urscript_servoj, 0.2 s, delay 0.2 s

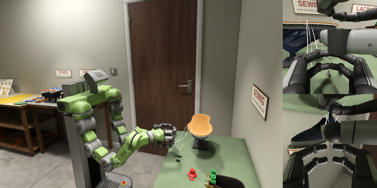R joints 12 18 42 81 93 -87 -100, 669 -98 979, 64 77 0, -77 64 0, 11, tips 18 -14 130, 18 14 131, -18 14 131, -18 -13 130. L joints -38 8 43 80 -28 -57 136, 672 -101 900, 99 -12 0, -12 -99 -2, 0, tips 19 6 130, 18 -6 130, -18 -6 130, -18 6 130. Torso joints 393. Base. Camera 890 -1037 1444, -40 89 -24, 92 40 -5
servoj([0.2133, 0.3192, 0.7246, 1.4194, 1.6237, -1.5141, -1.7481]) # right
rq_move(232) # right
set_thumb([0.018, -0.014, 0.130]) # right
set_index([0.018, 0.014, 0.131]) # right
set_middle([-0.018, 0.014, 0.131]) # right
set_ring([-0.018, -0.013, 0.130]) # right
servoj([-0.6643, 0.1376, 0.7447, 1.3877, -0.4819, -0.9997, 2.3706]) # left
rq_move(255) # left
set_thumb([0.019, 0.006, 0.130]) # left
set_index([0.018, -0.006, 0.130]) # left
set_middle([-0.018, -0.006, 0.130]) # left
set_ring([-0.018, 0.006, 0.130]) # left
set_torso([0.393])
set_base([0.000, 0.000, 0.0000])

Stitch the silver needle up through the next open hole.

servoj([0.2289, 0.3337, 0.7317, 1.4110, 1.6402, -1.5321, -1.7319]) # right
rq_move(230) # right
set_thumb([0.018, -0.014, 0.131]) # right
set_index([0.018, 0.015, 0.131]) # right
set_ring([-0.018, -0.014, 0.130]) # right
servoj([-0.6529, 0.1569, 0.7365, 1.3679, -0.4784, -0.9851, 2.3654]) # left
set_thumb([0.019, 0.004, 0.129]) # left
set_index([0.018, -0.002, 0.127]) # left
set_middle([-0.018, -0.001, 0.127]) # left
set_ring([-0.018, 0.002, 0.127]) # left
